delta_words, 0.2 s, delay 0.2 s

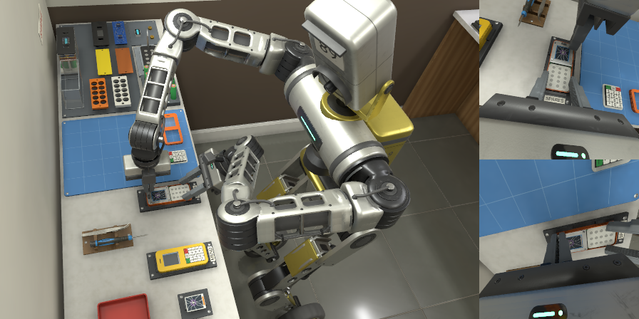R -124 975 647, 0 100 0, 97 0 26, 3. L -25 977 651, -74 64 -20, -26 0 97, 40. Base. Camera 1006, 10 78 61, 99 -12 0

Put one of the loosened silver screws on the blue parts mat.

R up 3 tipaway 0 close 3 L down 5 tipright 1 B500500500
